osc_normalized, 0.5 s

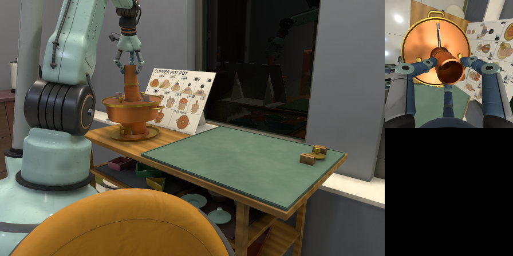R 332 463 289, 12 31 -94, 99 -7 11, 49, tips 0 -34 146, 29 16 146, -27 13 146. Base. Camera -163 -704 389, 55 79 -28, 82 -57 -1

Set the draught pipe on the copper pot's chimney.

[-0.004, 0.003, -0.048, 0.000, 0.000, 0.000, 0.53, 0.000, -0.060, 0.020, 0.042, 0.040, 0.016, -0.016, 0.018, 0.010, 0.000, 0.000, 0.000]
